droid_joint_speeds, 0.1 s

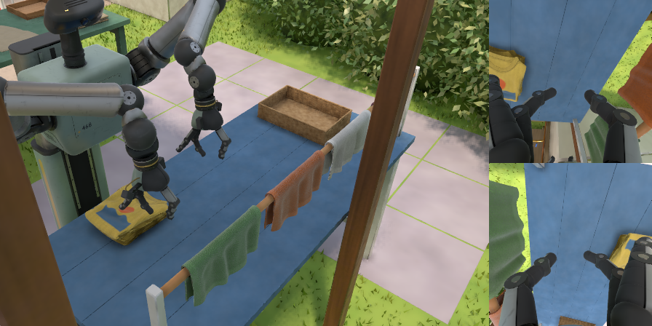R joints 136 27 -123 96 -71 34 -38, 567 -164 1083, 12 4 -99, -96 -23 -13, 43, tips 0 -32 145, 23 98 133, 0 29 146, -23 98 133. L joints 143 27 -121 113 -63 31 8, 504 113 1083, 18 -6 -98, 95 25 16, 44, tips 0 32 145, 23 -102 129, 0 -30 146, -23 -101 131. Torso joints 665. Base. Camera 1248 -725 1908, -47 64 -61, 79 61 3

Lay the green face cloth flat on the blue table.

[0.07, 0.00, -0.05, -0.30, -0.05, 0.01, -0.14, 0.64, 0.000, 0.000, 0.000, 0.000, 0.000, 0.000, 0.000, 0.000, 0.000, 0.000, 0.000, 0.000, -0.05, -0.31, 0.01, -0.58, 0.00, 0.10, -0.35, 0.64, 0.000, 0.000, 0.000, 0.000, 0.000, 0.000, 0.000, 0.000, 0.000, 0.000, 0.000, 0.000, -0.001, 0.000, 0.000, 0.00]
